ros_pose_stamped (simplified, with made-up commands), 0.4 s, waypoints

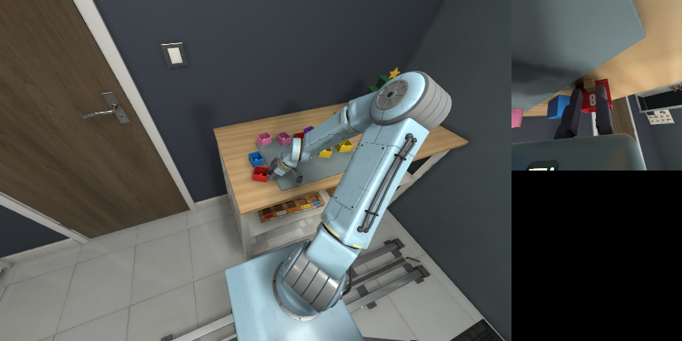R 462 -63 31, 24 42 -87, -86 51 1, 21. Base. Camera 15 159 625, 63 -21 -75, -32 -95 0
pose: {position: {x: 0.4622, y: -0.0635, z: 0.0310}, orientation: {x: -0.479, y: 0.841, z: 0.127, w: 0.217}}
gripper: {position: 0.0212}
base: {forward: 0.0000, left: 0.0000, turn_left: 0.000}

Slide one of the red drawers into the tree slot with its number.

pose: {position: {x: 0.4641, y: -0.0629, z: 0.0171}, orientation: {x: -0.482, y: 0.839, z: 0.127, w: 0.216}}
base: {forward: 0.0001, left: -0.0006, turn_left: 0.000}
